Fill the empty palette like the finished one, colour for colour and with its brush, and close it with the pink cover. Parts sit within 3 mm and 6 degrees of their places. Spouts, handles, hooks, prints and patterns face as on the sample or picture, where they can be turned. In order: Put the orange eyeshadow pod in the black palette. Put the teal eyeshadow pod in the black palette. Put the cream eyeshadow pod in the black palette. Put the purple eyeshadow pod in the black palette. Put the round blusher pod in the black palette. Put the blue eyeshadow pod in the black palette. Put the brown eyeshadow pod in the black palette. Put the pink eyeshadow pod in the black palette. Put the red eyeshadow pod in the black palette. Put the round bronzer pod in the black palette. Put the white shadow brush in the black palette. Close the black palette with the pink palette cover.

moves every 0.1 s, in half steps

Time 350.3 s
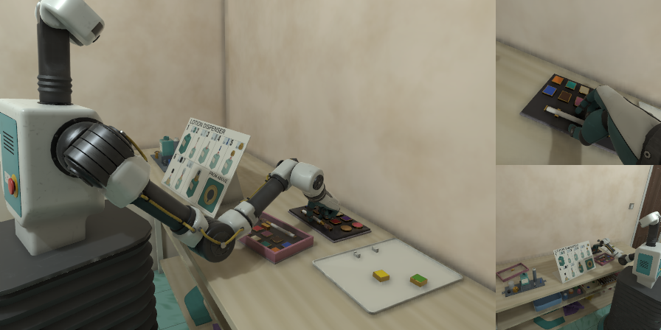C518 R554627520483593533589500546014t516525624i515566625m507543570r490540564l479539558e477609451

R496496501t500513498i501491497m500501501r500501499l500501498
R496494501500500500500t501516497i502487497m500500497r500500497l501500497
R498488500r500500497l501500497
R498482500t501508498m500500497r500500497l501501498
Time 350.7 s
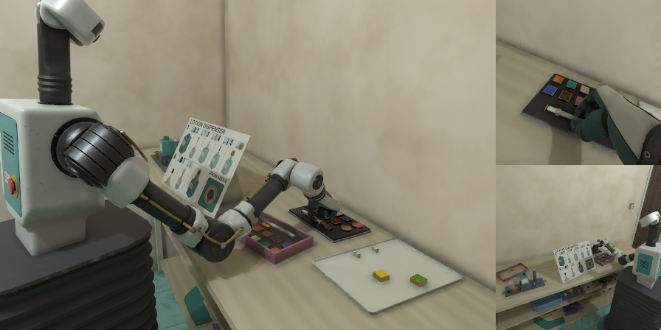C518 R554627520483593532589500546000t516536622i517556623m506543570r490540563l479539556e477609451

R500476500t500500501i499503501m500500497r500500497l500500498
R498472500t499498501m500500497l500500498
R498466500i499503501m500500497r500501498l500501498
R498470500t499496501i499504501m500501499l500501500
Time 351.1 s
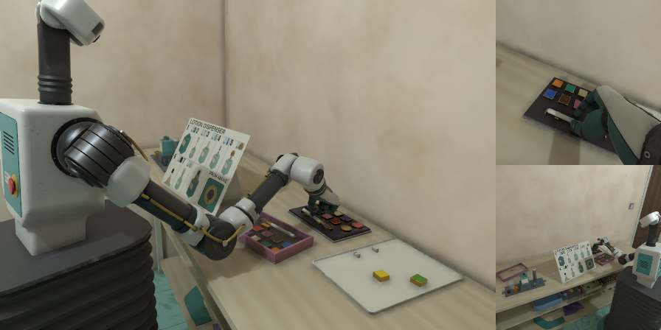C518 R554623520483593533589500546001t516535623i516559624m506543567r490540560l479539554e478607452

Rt500493501i499507501m500500504r500500503l500499503
Rt500494501i499506501l500499503
R496496499m500500503
Rm500500502r500500502l500500502
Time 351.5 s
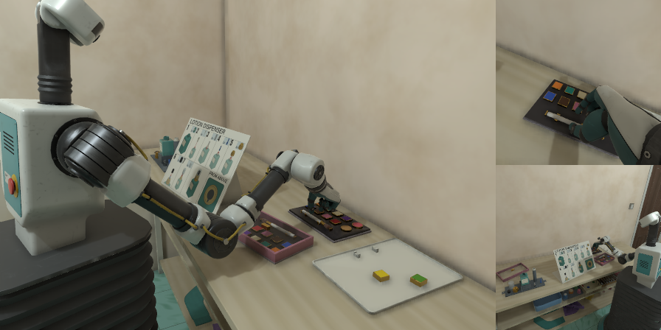C518 R554620520483593533589500546011t515529624i515566625m506543570r490540563l479539556e479607452

Rm500500502r500500502
R498496502m500500503l500500502
R498484502r500500502l500500502
R498468502m500500502
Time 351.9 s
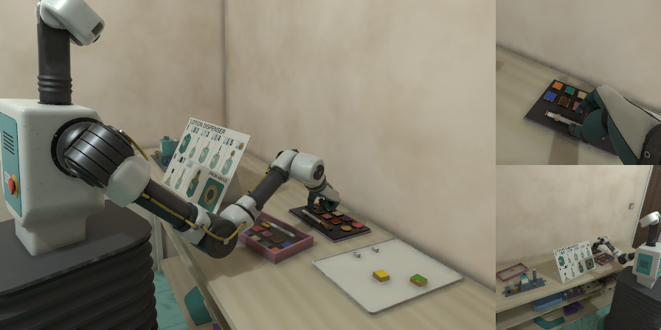C518 R554620520483593533589500546012t515528624i515566625m507543573r490540565l478539559e479606452

R499444506498492498500
R501428510495484493500
R502414516491474489500
R501408522488468486500
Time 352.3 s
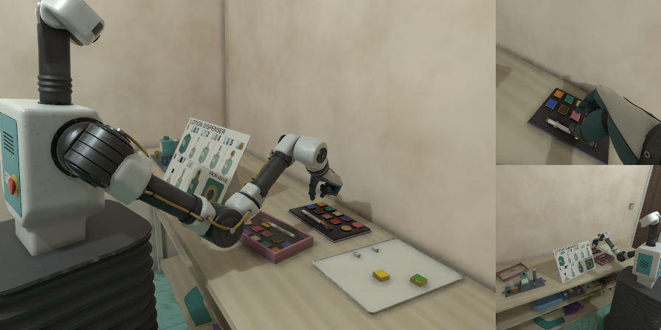C518 R555607522484595528584498555011t515528624i515566625m507543574r490540566l478539560e483600456

R503408525488466484500
R501414522488464484500
R501418522488464484500
R501410524488464484500
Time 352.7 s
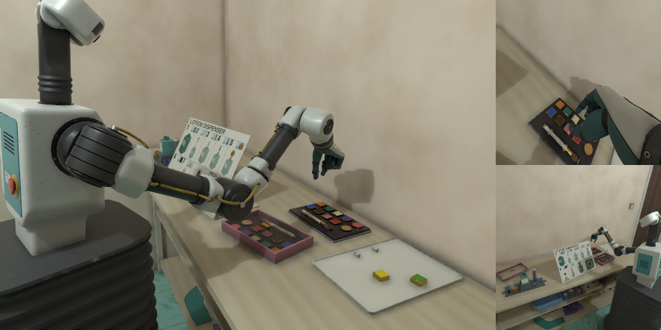C518 R556590526489598516567496574011t515528624i515566625m507543574r490540566l478539560e488586464

R503406525488464484500
R503402525488464484500
R503398527488466484500
R501398526488468484500
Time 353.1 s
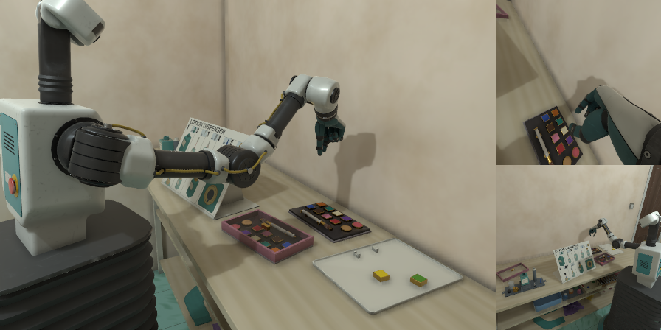C518 R557571531496600506546497589011t515528624i515566625m507543574r490540566l478539560e492565471

R501408524490472487500
R501422520493476489500
R500444514495482493500
R499460508497488494500
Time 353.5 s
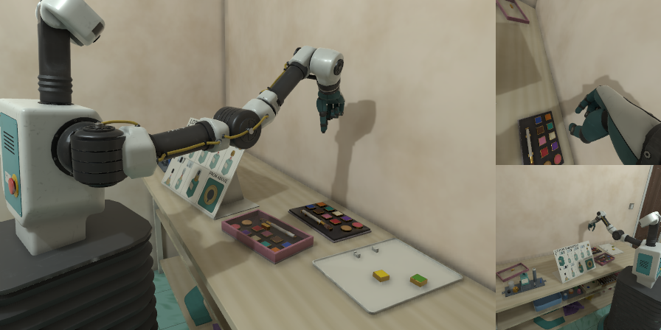C518 R559556535503600500530499596011t515528624i515566625m507543574r490540566l478539560e492542474

R496478503499494496500
R496490501
R496496499500500500500
hold
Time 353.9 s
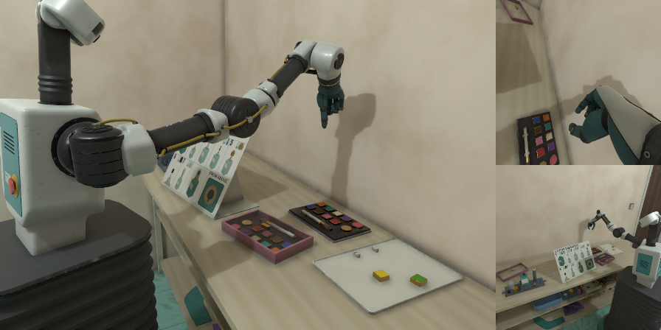C518 R559554536505600499527500596011t515528624i515566625m507543574r490540566l478539560e491538474

hold
B501502501
B503508503
B507519505
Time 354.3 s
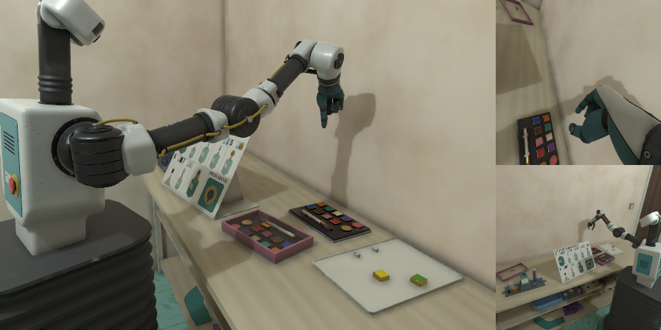C518 R558553536505600499527500596011t515528624i515566625m507543574r490540566l478539560e490538476

B511531509
B516542512
B518550515
B521557516
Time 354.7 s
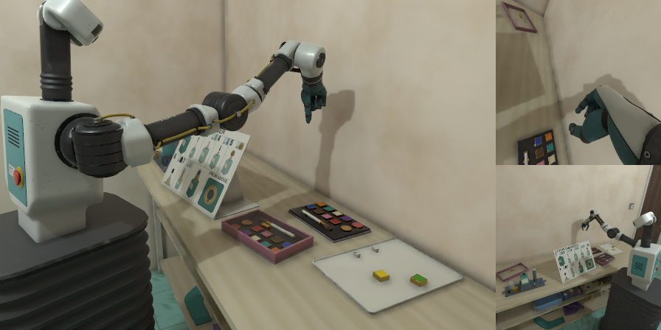C518 R547553559505600499523500597011t515528624i515566625m507543574r490540566l478539560e481537495

B522560518
B522561518
B522562519
B521559517
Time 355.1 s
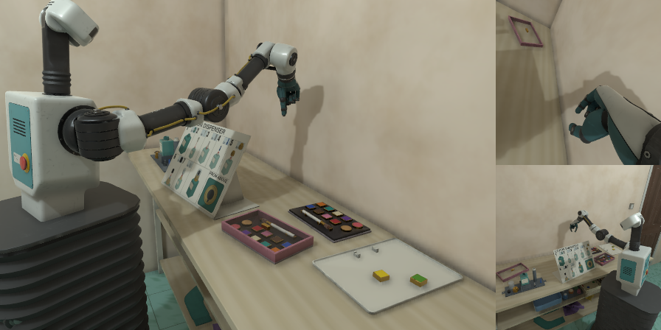C518 R529554592505600499518500598011t515528624i515566625m507543574r490540566l478539560e467538524

B520555516
B517547514
B514538512
B511529509
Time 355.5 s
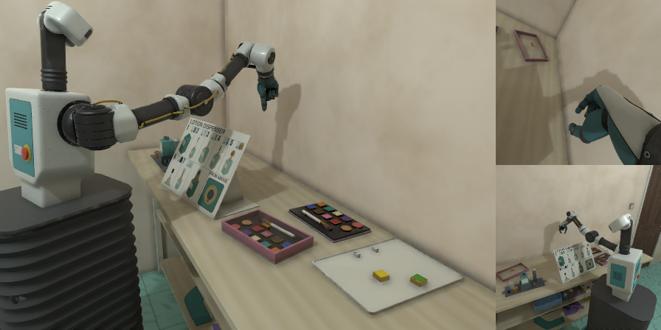C518 R512553618505600499514500599011t515528624i515566625m507543574r490540566l478539560e454538547

R499498492 B507517505
B503507502
B504507502
B510516505
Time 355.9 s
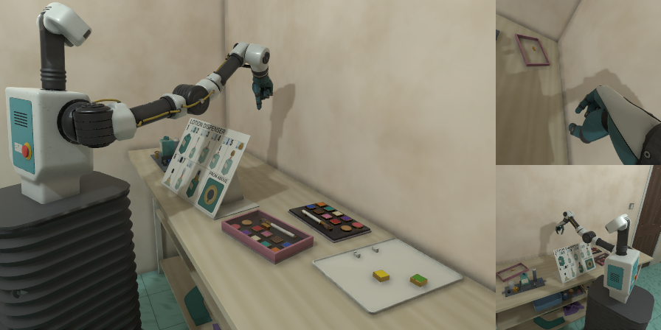C518 R509553623505600499513500599011t515528624i515566625m507543574r490540566l478539560e450538553

B517527508
B523537511
B528546514
B532552516
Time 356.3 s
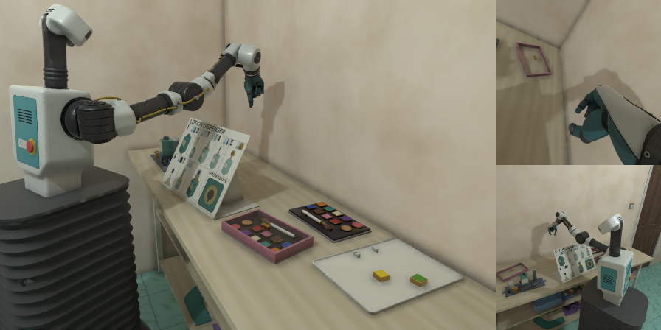C518 R500554640505600500510500599011t515528624i515566625m507543574r490540566l478539560e442537572

B533555517
B534556517
B534556517
B533553517
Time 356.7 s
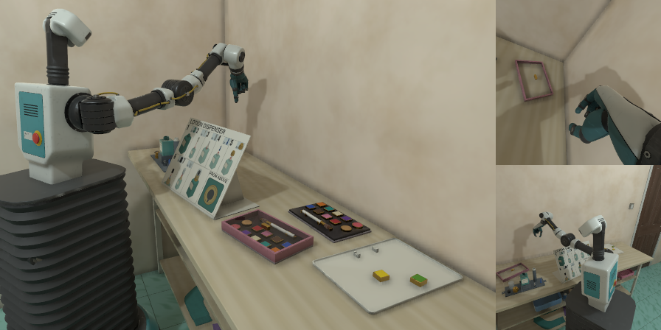C518 R483553673505600500505500600011t515528624i515566625m507543574r490540566l478539560e428538602

B530550516
B527544514
B521535511
B515524507
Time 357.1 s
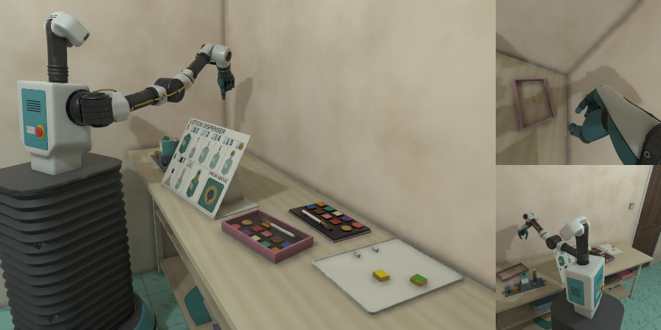C518 R465554703505600500501500600011t515528624i515566625m507543574r490540566l478539560e416538625

B509514504
hold
hold
hold
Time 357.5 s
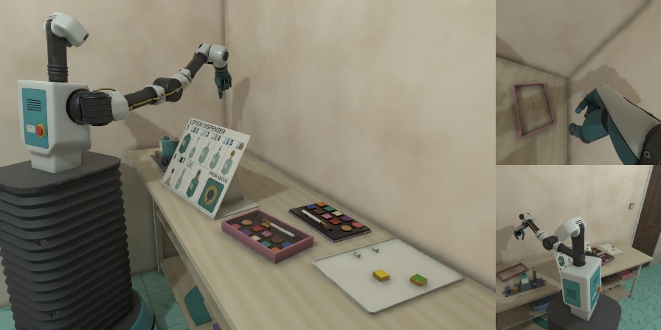C518 R462553706505600500500500600011t515528624i515566625m507543574r490540566l478539560e414538629

hold
hold
hold
hold
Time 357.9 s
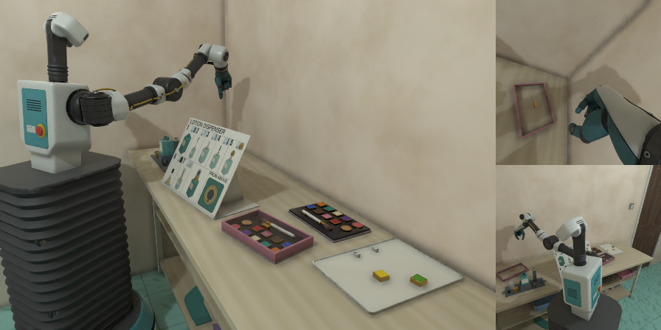C518 R462554707505600500500500600011t515528624i515566625m507543574r490540566l478539560e414538629

hold
hold
hold
hold
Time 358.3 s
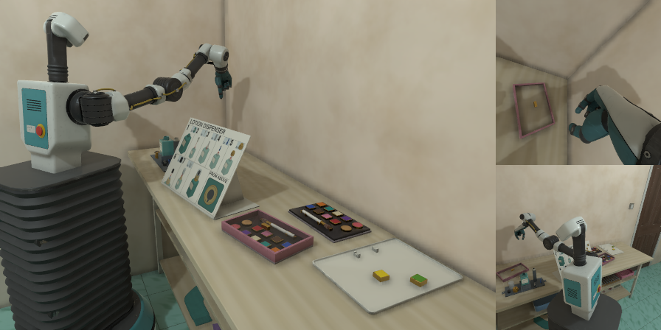C518 R462554706505600500500500600011t515528624i515566625m507543574r490540566l478539560e414538629

R492508501500496498500t500490500i500510500
R485522506503490494500
R478544513503484492500t500491500
R471562518506478489500
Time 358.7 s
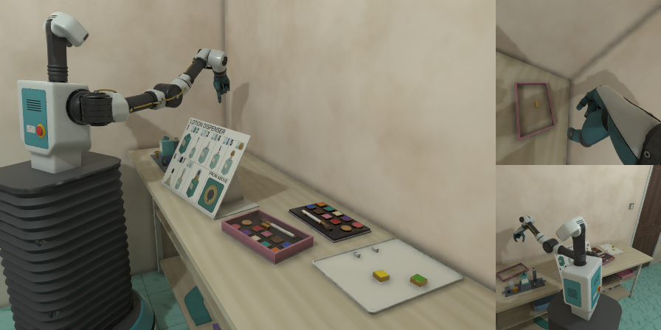C518 R460560709509600502492498600026t515518624i515576625m507543574r490540566l478539560e413544630

R467580524506472487500
R460592527508468483500
R460596529508466483500
R462592527509464481500
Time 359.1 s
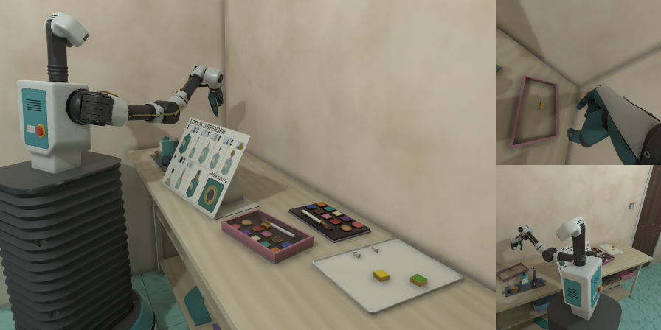C518 R454579715519598511470495595027t515518624i515576625m507543574r490540566l478539560e409562631

R464586526509464481500
R467584522508464483500
R469578520508464483500
R469576520508464483500
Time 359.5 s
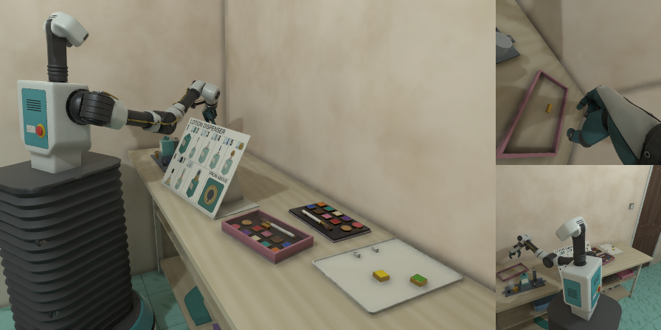C518 R448596720527594522446496584027t515518624i515576625m507543574r490540566l478539560e406572630

R469576520508466483500
R469580520506468483500
R473576519506472485500
R478562515506478489500
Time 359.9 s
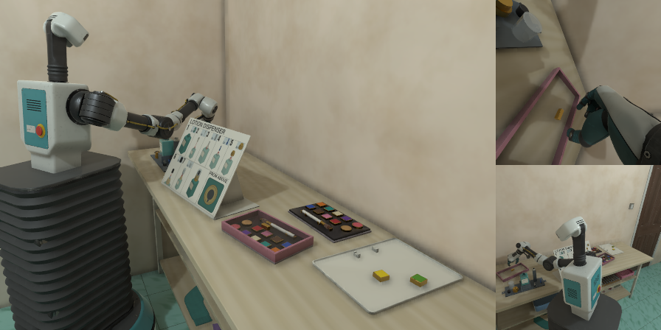C518 R443612725531589532429499571027t515518624i515576625m507543574r490540566l478539560e403577630

R485546508503486492500
R492530503502492496500
R496514499
hold
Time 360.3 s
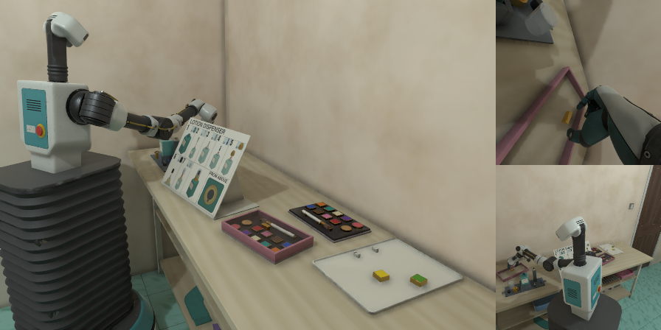C518 R442618726531588535425500567027t515518624i515576625m507543574r490540566l478539560e402578630

R496496498
hold
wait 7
R498508500
R498518502
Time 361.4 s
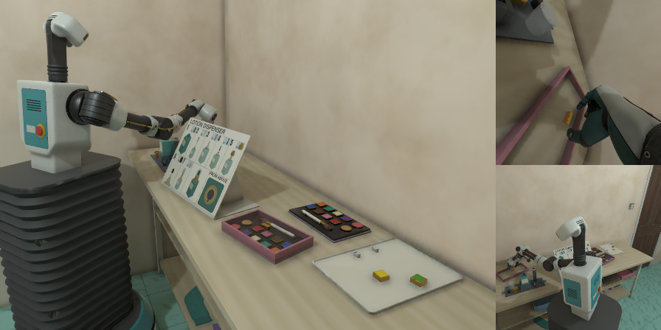C518 R442619726531588535425500567027t515518624i515576625m507543574r490540566l478539560e402578630

R498524502
R496520499
R496512498
hold
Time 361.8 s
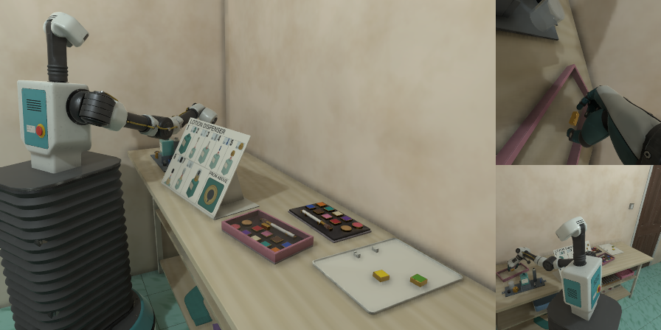C518 R442623726531588535426500567027t515518624i515576625m507543574r490540566l478539560e402578630

hold
Rt500506500i500495500
hold
Rt500506500
Rt500505500i500495500
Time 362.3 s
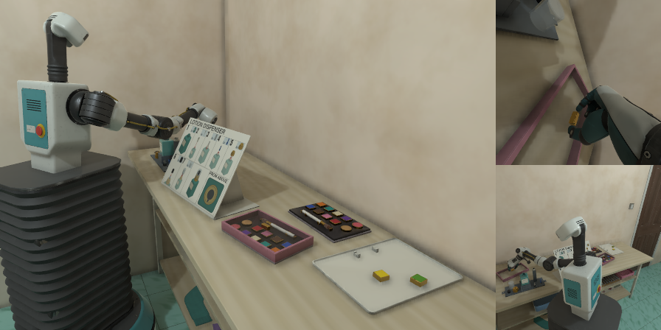C518 R442623726531588535426500567019t515523624i515571625m507543574r490540566l478539560e402578630

Rt500504500
Rt500504500i500495500
Rt500504500i500495500
Rt500499500i500495500
Rt500504499i500496499
Rt501511497i501491497m500500498r500500498l501500498
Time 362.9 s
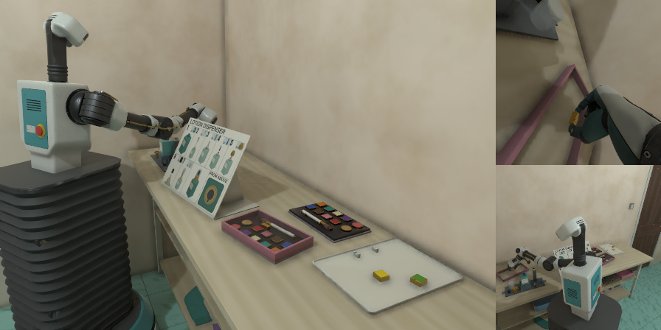C518 R442623726531588535426500567013t515526625i515566625m507543574r490540566l478539560e402578630

Rt502518495i502486495m500500497r500500497
Rt502518495i503485495m500500497l501501497
Rt502518495m500500497r500500497
Ri502484495m500500497r500500497l501500498
Rt501517495m500500497l500500498
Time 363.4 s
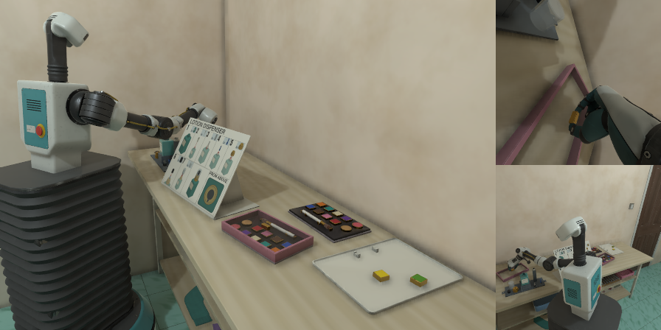C518 R442623726531588535426500567011t515528624i516565625m507543570r491540562l479540556e402578630

Rm500500497r499500497l500500498
hold
Rm500500497r500501497l500501498
R496488498
R496476498m500500497r500501498l500501498
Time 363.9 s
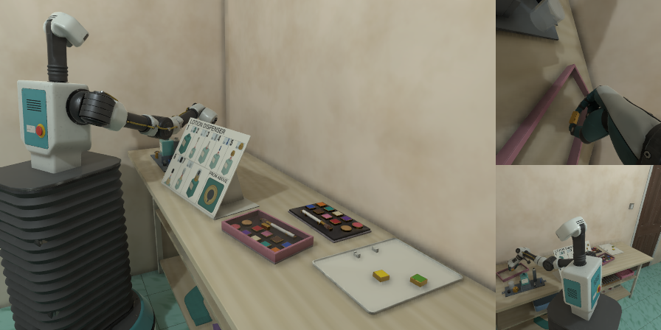C518 R442623726531588535426500567011t515528624i515565625m507543566r490541558l479540553e402578630

R496454498
R496430498
R496406499500502498500m500501499r500501499l500501499
R496392499500506498500
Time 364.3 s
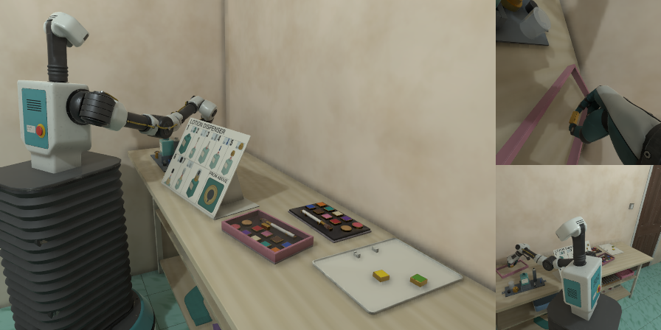C518 R442611726532588535426500567011t515528624i515565625m507544564r490541557l478541552e402576630

R496386498500506500500
R498382498500506500500
R498384500500506500500
R496388499
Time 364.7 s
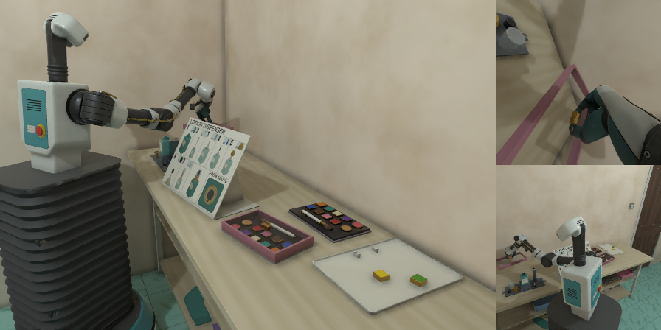C518 R442589726533588534429500570012t515528624i515565625m507544563r490542556l478542551e402568633

R494398497500504500500
R496412498500504500500
R496432498
R496450499
